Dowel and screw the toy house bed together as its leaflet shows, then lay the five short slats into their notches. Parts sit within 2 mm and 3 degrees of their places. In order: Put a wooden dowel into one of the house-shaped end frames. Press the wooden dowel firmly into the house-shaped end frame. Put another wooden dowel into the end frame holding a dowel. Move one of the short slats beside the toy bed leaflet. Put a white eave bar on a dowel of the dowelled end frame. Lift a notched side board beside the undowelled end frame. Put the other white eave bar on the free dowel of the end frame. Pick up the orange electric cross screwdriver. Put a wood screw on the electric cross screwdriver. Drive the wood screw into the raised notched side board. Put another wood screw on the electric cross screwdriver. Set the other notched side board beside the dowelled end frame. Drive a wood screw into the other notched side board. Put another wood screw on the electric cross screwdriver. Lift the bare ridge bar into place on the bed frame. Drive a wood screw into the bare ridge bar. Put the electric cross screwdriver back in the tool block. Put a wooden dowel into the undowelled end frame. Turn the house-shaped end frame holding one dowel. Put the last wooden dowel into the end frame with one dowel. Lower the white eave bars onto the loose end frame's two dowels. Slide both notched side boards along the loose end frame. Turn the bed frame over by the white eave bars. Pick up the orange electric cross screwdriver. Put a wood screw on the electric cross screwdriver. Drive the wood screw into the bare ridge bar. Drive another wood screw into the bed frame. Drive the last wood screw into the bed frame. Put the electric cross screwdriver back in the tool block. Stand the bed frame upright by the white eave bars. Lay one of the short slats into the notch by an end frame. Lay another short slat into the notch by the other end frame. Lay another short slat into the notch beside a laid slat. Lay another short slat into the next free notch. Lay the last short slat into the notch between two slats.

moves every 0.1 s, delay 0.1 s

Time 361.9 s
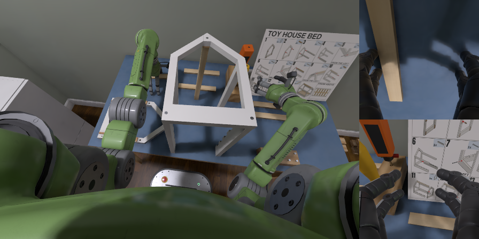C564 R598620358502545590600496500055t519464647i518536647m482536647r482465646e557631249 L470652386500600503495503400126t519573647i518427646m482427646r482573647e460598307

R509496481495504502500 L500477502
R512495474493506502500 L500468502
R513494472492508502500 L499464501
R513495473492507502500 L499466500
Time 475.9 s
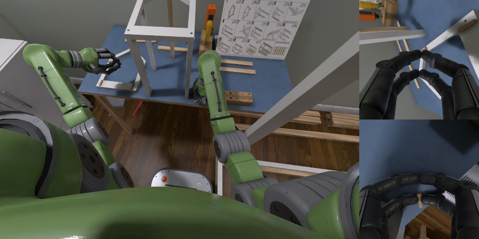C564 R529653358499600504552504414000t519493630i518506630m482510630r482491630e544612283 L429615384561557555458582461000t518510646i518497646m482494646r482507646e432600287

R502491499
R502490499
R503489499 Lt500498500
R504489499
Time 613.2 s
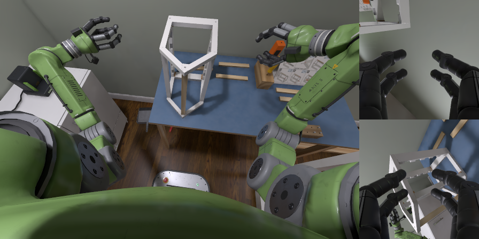C564 R576580364457558569530582451040t519473647i518528647m482528647r482472647e583612289 L437582392574497567433498574040t519528646i518472646m482472647r482528646e428619293

R514479508493509512500t500492500i500508500m500508500r500492500
R519475512490513517500
R521476514489515521500
R522478514488517523500
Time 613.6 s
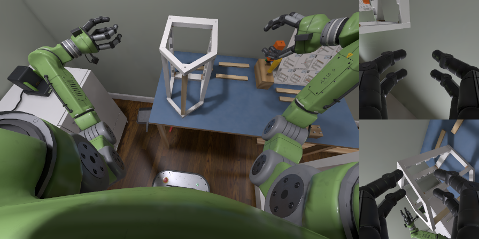C564 R582572368455557569506579439053t519466647i518534647m482534647r482466647e589602293 L437582392574497567433498574040t519528646i518472646m482472647r482528646e428619293

R522482512488517523500
R522486511488517522500
R520490511488518522500
R520493511488518522500
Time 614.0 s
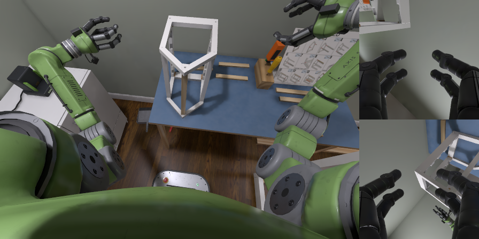C564 R590566373453555570470564429055t519465647i518536647m482536646r482464647e593595295 L437582392574497567433498574040t519528646i518472646m482472647r482528646e428619293

R519495511488518523500
R518498510488517523500
R518500509488517522500
R518502509488518522500
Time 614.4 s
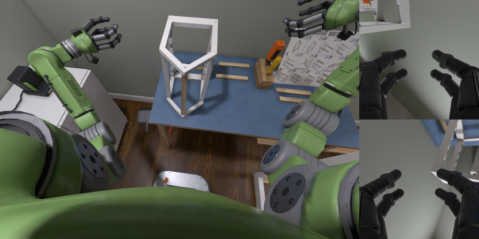C564 R598564379453552572434533433055t519465647i518536647m482536646r482464647e596591296 L437582392574497567433498574040t519528646i518472646m482472647r482528646e428619293

R517503509488518523500
R516505508488518523500
R515506508489518523500
R515507508489518522500
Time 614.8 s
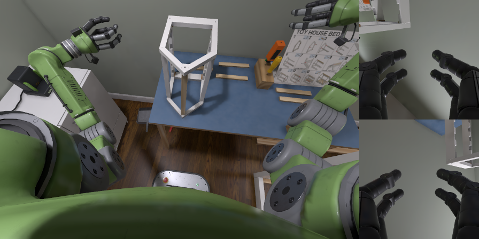C564 R606566383455550574413495451055t519465647i518536647m482536646r482464647e599589295 L437581392574497567433498574040t519528646i518472646m482472647r482528646e428619293

R515509508489518522500
R514509508489518523500
R513511507489518523500
R513512507490518523500
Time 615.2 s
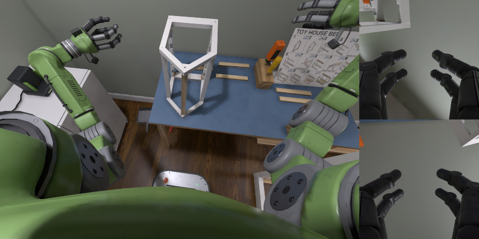C564 R613570388459548578413453483055t519465647i518536647m482536646r482464647e599589294 L437581392574497567433498574040t519528646i518472646m482472647r482528646e428619293

R512513507490518523500
R512514507490518523500
R511515507491519523500
R511516506491519523500
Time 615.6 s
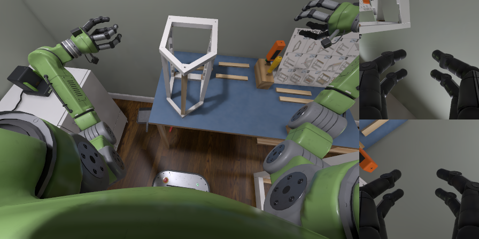C564 R618576391463547580431428510055t519465647i518536647m482536646r482464647e599591294 L437581392574497567433498574040t519528646i518472646m482472647r482528646e428619293

R510516506491519523500
R510517506492519523500
R509518507492519523500
R509519506493519523500
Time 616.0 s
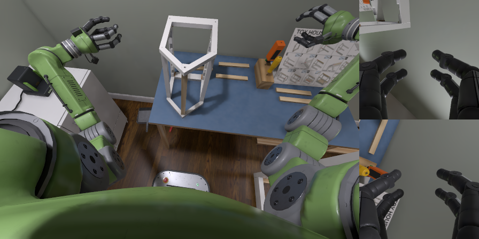C564 R623583395470546584466413536055t519465647i518536647m482536646r482464647e598594293 L437581392574497567433498574040t519528646i518472646m482472647r482528646e428619293

R508520506493519524500
R508520506494519524500e496512500 Le500499501
R508520506494519523500
R507521506495520523500
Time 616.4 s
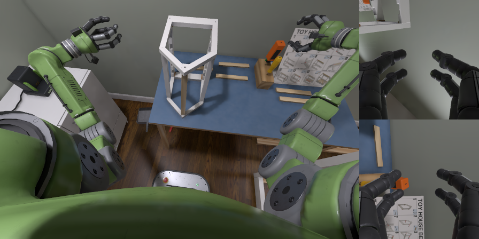C564 R628593399479545586516414549055t519465647i518536647m482536646r482464647e596598292 L437581392574497567433498574040t519528646i518472646m482472647r482528646e428618293

R506521506495520524500
R505522505496520524500
R505522506496520523500
R504522506497520523500
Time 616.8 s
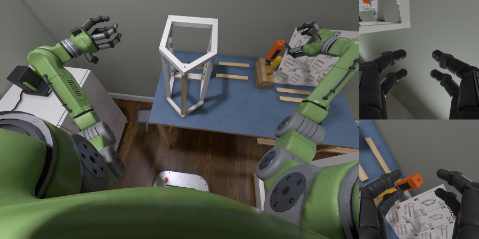C564 R631601401487546588554429545055t519465647i518536647m482536646r482464647e593601291 L437581392574497567433498574040t519528646i518472646m482472647r482528646e428618293

R504522506498521523500
R503523506499521523500
R502522507499521524500
R502521507500521523500
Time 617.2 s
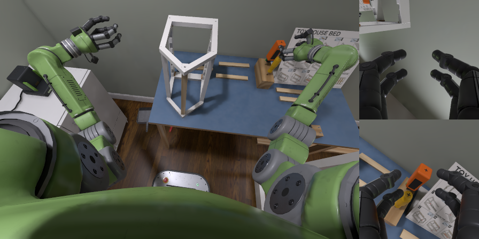C564 R633613405499546589589460522055t519465647i518536647m482536646r482464647e589606290 L437581392574497567433498574040t519528646i518472646m482472647r482528646e428618293

R502519507501520523500
R501515508502519521500
R501512509502517518500
R501511513501511512500
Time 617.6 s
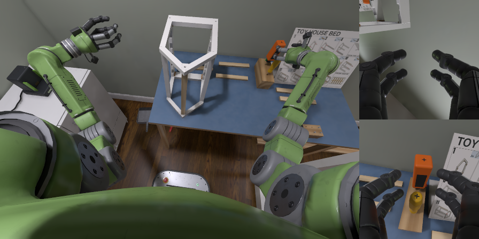C564 R634620408508546588599488497055t519465647i518536647m482536646r482464647e586607291 L437581392574497567433498574040t519528646i518472646m482472647r482528646e428618293

R502510516500506505500
R501506511
R500501503500500500500
hold
